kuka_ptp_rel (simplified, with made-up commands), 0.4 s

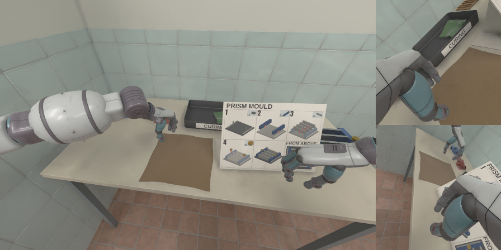R joints 141 91 -122 131 102 -52 -27, 487 -317 161, -1 1 -100, 48 88 0, 28, tips 22 34 153, 30 82 154, 6 83 154. L joints 96 55 -78 116 56 -61 40, 705 155 110, 0 0 -100, -91 42 0, 60, tips 21 -18 153, 30 -98 154, 6 -99 154. Torso joints 460. Base. Head 6 40. Camera 210 7 588, 76 8 -64, 10 -100 0

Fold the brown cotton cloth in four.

R: PTP_REL {A1 -3.54, A2 -8.48, A3 0.84, A4 4.43, A5 -18.82, A6 6.09, A7 31.47}
R: GRIP(58.4)
R: SET_thumb({thumb_x -0.2, thumb_y -12.4, thumb_z 0.1})
R: SET_index({index_x 0.0, index_y 11.7, index_z 0.0})
R: SET_middle({middle_x 0.0, middle_y 12.3, middle_z 0.0})
L: PTP_REL {A1 -0.98, A2 0.91, A3 0.13, A4 1.44, A5 -2.70, A6 -1.20, A7 4.12}
L: GRIP(60.1)
